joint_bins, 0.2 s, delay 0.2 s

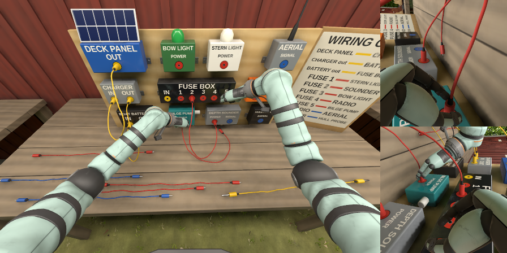R joints 58 28 -5 82 89 -95 -50, 655 -161 223, 66 2 -75, -3 100 0, 12, tips 13 22 104, 13 57 105, 5 37 63. L joints 56 22 -31 72 69 -59 -53, 660 38 78, 66 2 -75, -2 100 0, 12, tips 13 -22 104, 13 -56 105, 5 -37 62. Torso joints 233. Base. Head 0 36. Camera 154 -1 561, 72 0 -70, 0 -100 0

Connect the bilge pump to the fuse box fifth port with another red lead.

128 128 128 128 128 128 128 37 128 128 128 128 128 128 128 128 128 132 126 128 121 130 129 124 17 128 126 128 128 130 128 128 128 128 128 128 128 128 128 128
